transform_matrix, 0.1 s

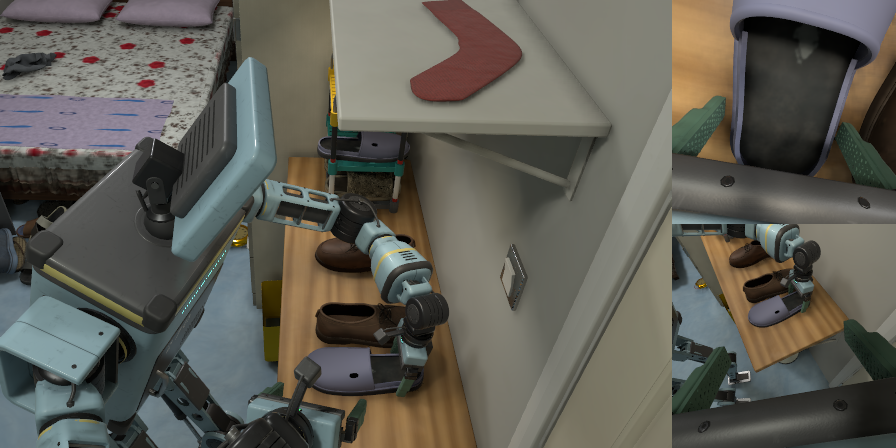R 444 -215 446, 5 81 -58, 99 3 12, 110. L 514 190 20, -16 -7 -98, -34 94 -1, 108. Base. Camera 576 -658 1152, -21 74 -64, 95 31 5
right matrix: -0.112 0.993 0.046 0.444 0.582 0.028 0.813 -0.215 0.806 0.118 -0.581 0.446; gripper: 0.110
left matrix: -0.926 -0.341 -0.163 0.514 -0.334 0.940 -0.069 0.190 0.177 -0.010 -0.984 0.020; gripper: 0.108
base: 0.000 0.000 0.000

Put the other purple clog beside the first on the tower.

left matrix: -0.927 -0.338 -0.163 0.514 -0.331 0.941 -0.069 0.190 0.177 -0.010 -0.984 0.021; gripper: 0.068
